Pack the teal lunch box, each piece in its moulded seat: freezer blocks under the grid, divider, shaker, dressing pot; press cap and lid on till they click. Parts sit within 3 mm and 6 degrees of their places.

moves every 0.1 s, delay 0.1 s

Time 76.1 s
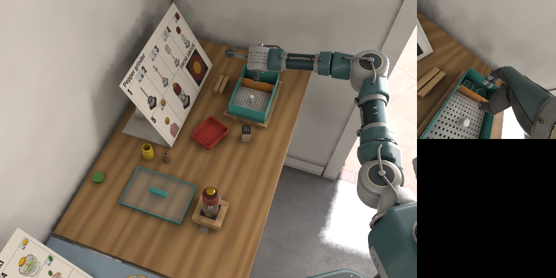C555 R547772512503600505532494595045t515515625i523580627m506569623r490540566l478539559e614708454

Rt500477497i495521497m501480456
Ri495513497m501493472
hold
Rm500500496
hold
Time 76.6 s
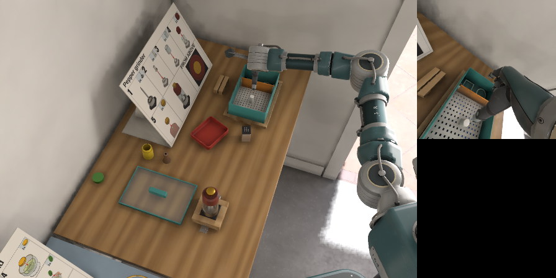C555 R547772512503600505532494595072t515488623i515605624m506544576r490540566l478539559e614708454

R499499494500499501500t500510501i500495501
R497498484500497501500t500516501i500490501
R494497471499495500500t500515501i500489501
R491497459499493500500t500512500i500487500
R489498451499491501500t500512500i500487500
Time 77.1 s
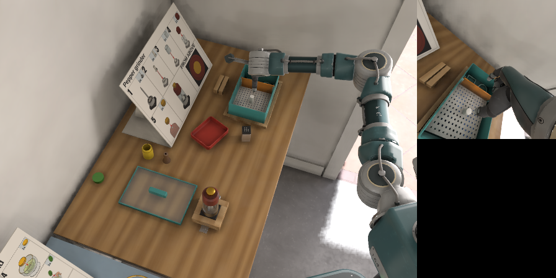C555 R544771502502600504526495596048t515505624i515592625m506544574r490540566l478539559e617707454

R489498447498490501500t500512500i500487500
R488500444498490500500t500505500i500489500
R487502443498491500500t500503500i500495500e498504501
R487504445498491500500t500502500i500497500
R488504449497491500500
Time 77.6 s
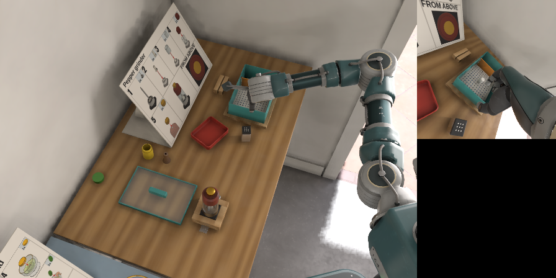C555 R538772474500600502509498600031t515515624i515578625m506544574r490540566l478539559e618707454

R491504457498492500500i500496500
R493503468498494501500t500508499i500490499m500500498r500500498l501500498
R496502480t500502500i500499500m500499500r500500499l501500500
R498501491499498500500t500499500i500503500m500500501r500500501
Rr500500501
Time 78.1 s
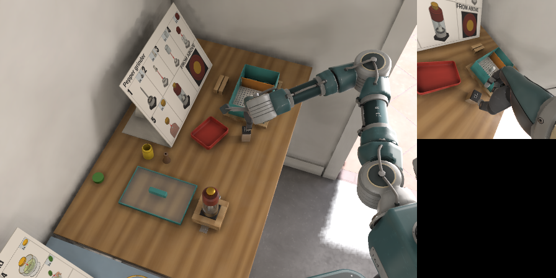C555 R535773460499600500500500600024t515519624i515574625m506543574r490540565l479539559e614708454

Rt500498500l500500501
hold
hold
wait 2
R500508498
R499516497
